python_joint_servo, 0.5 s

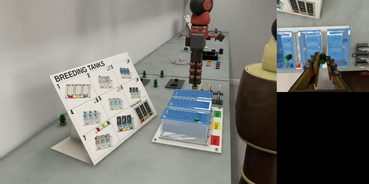R joints -37 -2 34 109 -1 40 38, 383 265 180, 1 -1 -100, 0 -100 1, 19. Torso joints 277. Base. Camera 299 1265 479, 29 -89 -34, -95 -31 -1
arm.servo_j([-0.651, -0.043, 0.592, 1.902, -0.018, 0.690, 0.663])
arm.gripper.move(0.019)
torso.move(0.277)
base.move(0.000, 0.000, 0.000)

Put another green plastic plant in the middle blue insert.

arm.servo_j([-0.769, 0.069, 0.669, 1.860, 0.009, 0.535, 0.768])
arm.gripper.move(0.010)
